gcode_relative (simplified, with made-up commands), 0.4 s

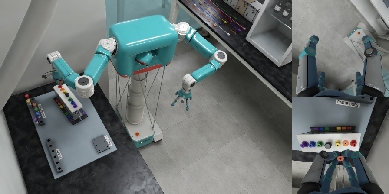R 10 -572 239, 1 0 -100, -84 54 0, 11, tips 0 -11 122, 11 0 123, 0 13 123, -13 0 123. L 394 138 152, 0 0 -100, 0 -100 0, 126, tips 0 73 123, 73 0 123, 0 -73 123, -73 0 123. Base. Camera 1141 -642 1483, -52 33 -79, 44 89 9

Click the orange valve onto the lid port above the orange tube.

T1 G91 G1 X-16.8 Y-3.7 Z-53.0 A0.2 B-0.2 C0.8 S0.0
T1 M100 (thumb) -1.0 1.1 -0.8
T1 M100 (index) -1.6 0.0 -0.9
T1 M100 (middle) 0.0 -2.3 -1.3
T1 M100 (ring) 1.2 0.0 -1.2
T2 G91 G1 X-0.3 Y0.0 Z0.1
